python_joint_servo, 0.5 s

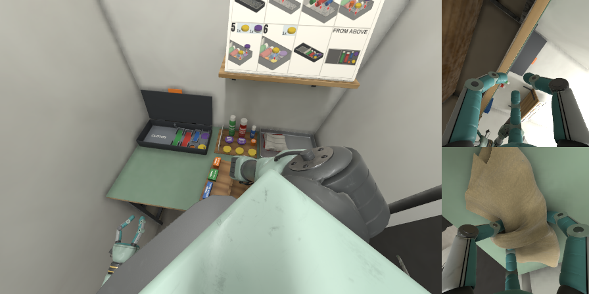R joints 37 11 132 120 7 -122 9, 11 -466 820, -2 2 -100, -40 -92 -1, 53, tips 0 -26 144, 52 33 146, -16 -2 140. L joints 0 19 -22 64 -48 55 -91, 439 112 812, 66 -75 0, 66 58 49, 33, tips 0 25 147, 21 -12 147, -22 -12 147. Torso joints 511. Base. Head -42 52. Camera 79 -50 1539, 46 -41 -79, -67 -74 0
right.servo_j([0.641, 0.183, 2.296, 2.102, 0.127, -2.136, 0.152])
right.gripper.move(0.053)
right.move_thumb(0.000, -0.026, 0.144)
right.move_index(0.052, 0.033, 0.146)
right.move_middle(-0.016, -0.002, 0.140)
left.servo_j([-0.009, 0.330, -0.387, 1.111, -0.840, 0.966, -1.584])
left.gripper.move(0.033)
left.move_thumb(0.000, 0.025, 0.147)
left.move_index(0.021, -0.012, 0.147)
left.move_middle(-0.022, -0.012, 0.147)
torso.move(0.511)
base.move(0.000, 0.000, 0.000)
head.move(-0.733, 0.908)

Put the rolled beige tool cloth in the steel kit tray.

right.servo_j([0.636, 0.175, 2.309, 2.107, 0.134, -2.133, 0.148])
right.gripper.move(0.040)
right.move_thumb(0.000, -0.026, 0.146)
right.move_index(0.046, 0.026, 0.147)
right.move_middle(-0.015, 0.008, 0.145)
left.servo_j([-0.010, 0.330, -0.387, 1.113, -0.840, 0.965, -1.584])
